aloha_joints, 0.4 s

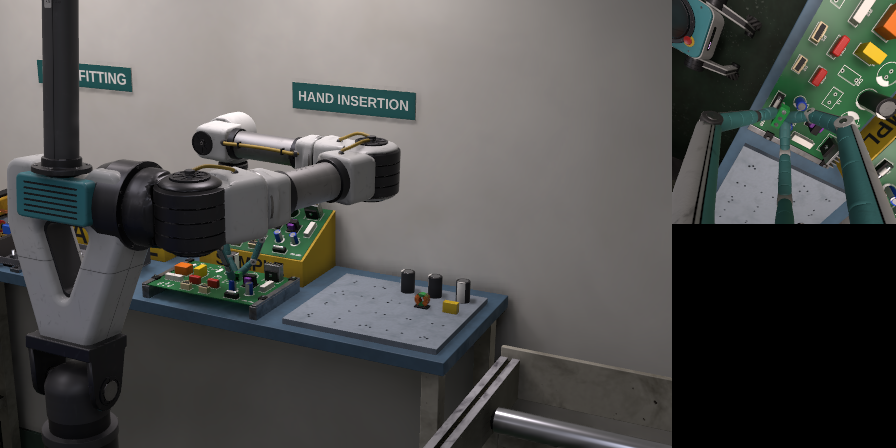R joints 95 23 -89 111 90 -91 87, 528 29 880, -1 0 -100, 100 1 -1, 6, tips 0 -15 199, 4 5 197, -5 5 197. Torso joints 281. Base. Camera -1133 -1052 1604, 85 43 -30, 46 -89 0
[1.661, 0.395, -1.552, 1.936, 1.575, -1.591, 1.527, 0.03, 0.000, -0.015, 0.199, 0.004, 0.005, 0.197, -0.005, 0.005, 0.197, 0.281, 0.000, 0.000, 0.000]

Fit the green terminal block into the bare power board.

[1.658, 0.048, -1.556, 1.668, 1.566, -1.585, 1.620, 0.14, 0.000, 0.015, 0.186, -0.007, -0.021, 0.187, 0.007, -0.017, 0.188, 0.281, 0.000, 0.000, 0.000]
